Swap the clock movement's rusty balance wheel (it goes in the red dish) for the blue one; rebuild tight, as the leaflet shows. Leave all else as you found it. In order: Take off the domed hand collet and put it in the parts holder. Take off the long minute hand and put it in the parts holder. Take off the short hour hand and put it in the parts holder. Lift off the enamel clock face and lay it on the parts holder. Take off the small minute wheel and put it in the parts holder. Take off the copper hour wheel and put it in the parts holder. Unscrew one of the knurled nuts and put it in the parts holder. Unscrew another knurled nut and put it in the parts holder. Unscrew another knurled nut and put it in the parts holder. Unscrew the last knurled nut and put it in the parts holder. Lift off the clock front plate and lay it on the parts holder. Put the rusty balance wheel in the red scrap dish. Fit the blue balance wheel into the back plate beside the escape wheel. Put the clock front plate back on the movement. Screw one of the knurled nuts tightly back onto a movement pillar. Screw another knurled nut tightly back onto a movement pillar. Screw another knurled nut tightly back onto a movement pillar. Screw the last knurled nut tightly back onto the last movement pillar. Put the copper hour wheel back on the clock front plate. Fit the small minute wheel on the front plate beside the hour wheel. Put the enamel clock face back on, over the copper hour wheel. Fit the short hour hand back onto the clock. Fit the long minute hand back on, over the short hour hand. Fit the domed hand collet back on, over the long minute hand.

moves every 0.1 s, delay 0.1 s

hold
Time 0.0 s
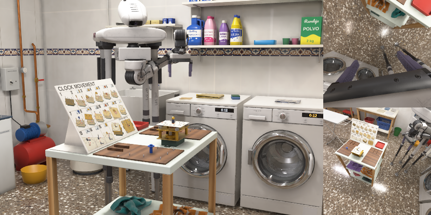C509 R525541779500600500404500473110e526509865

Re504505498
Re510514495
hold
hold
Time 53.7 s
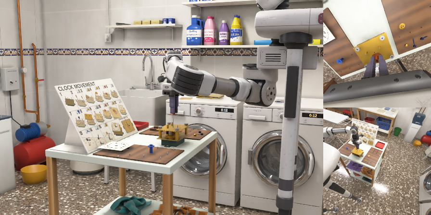C509 R516570645500600500559500581011e520526559

R511505549500506500500
R512515551500506500500
R512527551501506500500
R511538550501506500500
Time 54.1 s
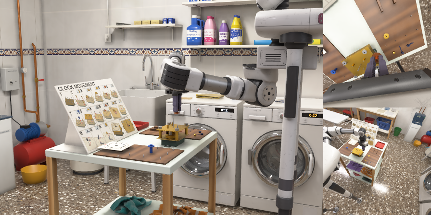C509 R520574665500600500566500575011e511526579

R510544547501506500500
R509545538500506501500
R506542527501506501500
R503532515501506500500
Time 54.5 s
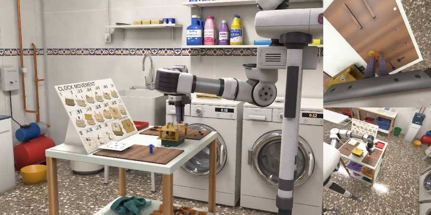C509 R524591683500600500572500570011e507533596

R501521507501506500500
R500512502500505500500
R500507500500504500500
hold
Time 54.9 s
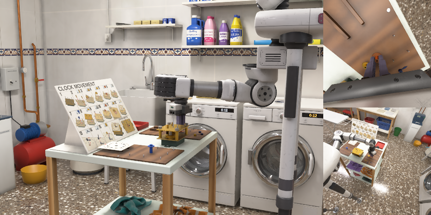C509 R525599686500600500577500564011e506537598

hold
R500501500500500500513
hold
hold
hold
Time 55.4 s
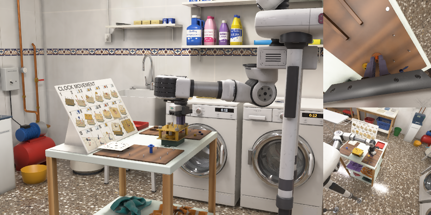C509 R525600686501600500578499563023e506537597

R500500500
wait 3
R500493500500501500500
R500484500500503500500
R500468499500506500500
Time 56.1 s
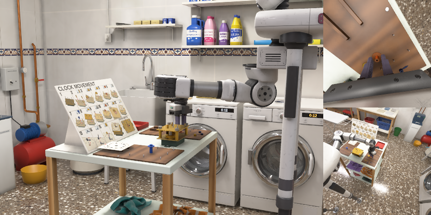C509 R525597686501600501579499562024e506536597

R500457496500508500500
R502460485500508500500
R504472470500508500500
R505486454500508500500
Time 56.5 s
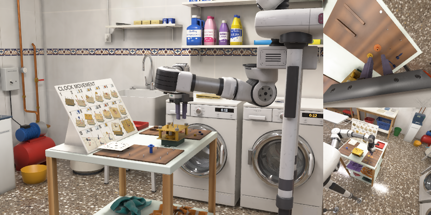C509 R526582680500600501585499552024e508528591

R506495442500509500500
R507500437499509499500
R507501440499509499500
R505501454499508500500
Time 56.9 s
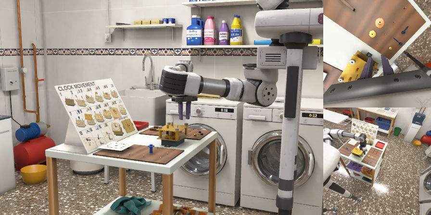C509 R528581656500600501591500541024e515530567

R503500469500508500500
R501501485500508500500
R501502494499509499500
R500506499499509500500
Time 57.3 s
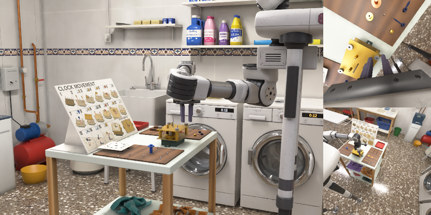C509 R529581647500600501595500530024e519533558

R500509500500508500500
R500509500500506500500
R500507499500505500476
R500504500
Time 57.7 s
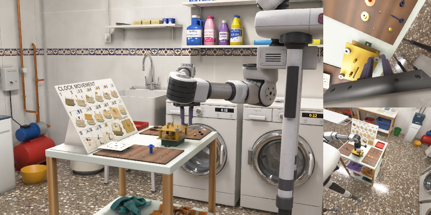C509 R529584647500600501598500521024e518535558

hold
hold
hold
hold
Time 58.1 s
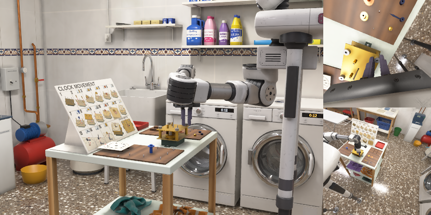C509 R529585647500600501598500520015e519535558

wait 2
R501500500500476500500
R501500500500452500500
R501500500500440500500
R500500500500439500500
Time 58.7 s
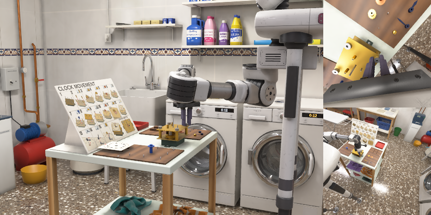C509 R529585647500600501581500559015e519531558

R500500500500439499500
R500500500500439499500
R500500500500440500500
R500500500500440500500
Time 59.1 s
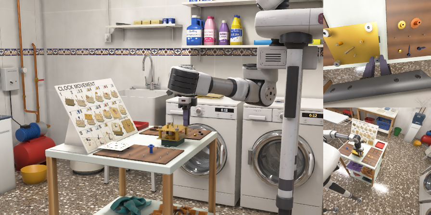C509 R529585647500600501509499600015e521525558

R500499500500439500500
R500499500500439500500
R500499499500439500500
R500499499500439500500
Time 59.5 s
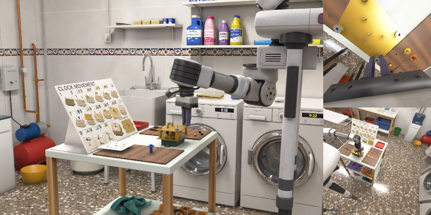C509 R529585648500600501430500572015e523517558

R500499499500439500500e505485502
R500499499499440500500e500498501
R500499499499440500500e500499501
R500499499500439500500e500501500
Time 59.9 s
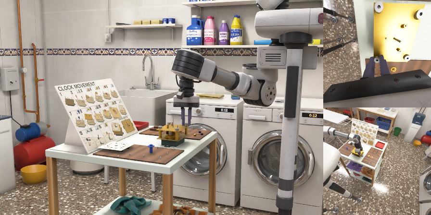C509 R529585648500600501400500494015e524514558

R500499499500439500500e500501500
R500499499500439500500
R501499499500439500500e500501500
R501499499500439500500e500501500
